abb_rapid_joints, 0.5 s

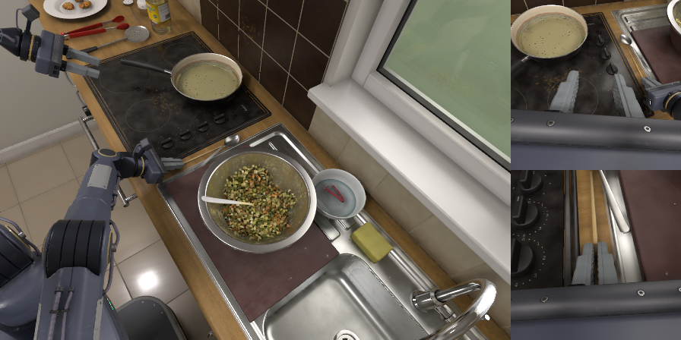R joints -59 89 6 48 98 -62 106, 505 324 10, 82 -4 -57, -4 -100 0, 5. L joints -70 -56 -64 83 141 -64 -42, 418 549 257, 80 -30 -53, -35 -94 0, 40. Torso joints 536. Camera 356 -211 798, 36 41 -84, 81 -58 7
T_ROB_R: MoveAbsJ [-58.9,88.9,6.5,48.4,98.2,-62.0,106.2], vmax, fine, tool0;
T_ROB_R: g_MoveTo 4.7;
T_ROB_L: MoveAbsJ [-69.5,-55.6,-64.1,82.8,141.0,-64.4,-42.2], vmax, fine, tool0;
T_ROB_L: g_MoveTo 40.5;
Set_torso [536.1];

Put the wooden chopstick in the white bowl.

T_ROB_R: MoveAbsJ [-60.3,84.5,7.8,52.6,99.0,-63.8,106.7], vmax, fine, tool0;
T_ROB_R: g_MoveTo 4.2;
T_ROB_L: MoveAbsJ [-69.5,-55.6,-64.1,82.8,141.0,-64.3,-42.2], vmax, fine, tool0;
